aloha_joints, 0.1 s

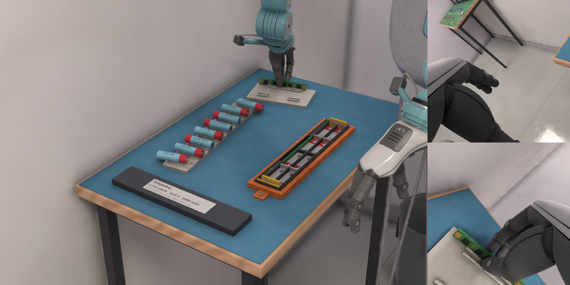R joints -13 73 -70 73 -124 44 -5, -62 -626 29, -5 -3 -100, -85 -52 6, 8, tips 16 35 124, 21 58 126, 4 58 126. L joints 5 6 -65 104 -28 -84 65, 282 -25 134, 0 0 -100, -100 0 0, 96, tips 15 12 123, 21 -106 124, 4 -106 125. Torso joints 488. Base. Camera 957 497 736, -50 -70 -51, -80 60 -3
[0.094, 0.098, -1.135, 1.811, -0.483, -1.473, 1.129, 1.00, 0.015, 0.012, 0.123, 0.021, -0.106, 0.124, 0.004, -0.106, 0.125, -0.225, 1.268, -1.224, 1.269, -2.161, 0.765, -0.080, 0.08, 0.016, 0.035, 0.124, 0.021, 0.058, 0.126, 0.004, 0.058, 0.126, 0.488, 0.000, 0.000, 0.000]

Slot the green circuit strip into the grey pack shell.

[0.094, 0.098, -1.136, 1.811, -0.483, -1.473, 1.129, 1.00, 0.015, 0.012, 0.123, 0.021, -0.106, 0.124, 0.004, -0.106, 0.125, -0.225, 1.267, -1.224, 1.268, -2.161, 0.765, -0.080, 0.00, 0.015, 0.040, 0.124, 0.021, 0.052, 0.126, 0.004, 0.053, 0.126, 0.488, 0.000, 0.000, 0.000]
